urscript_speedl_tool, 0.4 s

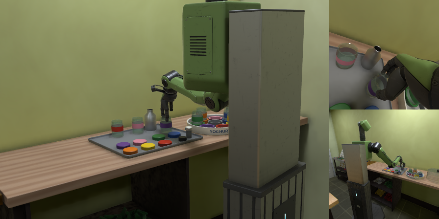R -7 418 1799, 0 100 0, -13 0 99, 44, tips 15 17 124, 24 76 125, 6 76 125, -10 40 63. Base. Camera 496, -1 21 98, 100 3 0

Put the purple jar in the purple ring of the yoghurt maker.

speedl(in_tool([-0.041, -0.006, -0.076, 0.01, 0.00, 0.20]), a=5)
rq_move(179)
set_thumb([0.000, 0.000, 0.000])
set_index([0.000, -0.003, 0.000])
set_middle([0.000, -0.003, 0.000])
set_ring([0.000, 0.001, -0.010])
set_base([0.000, 0.000, 0.000])
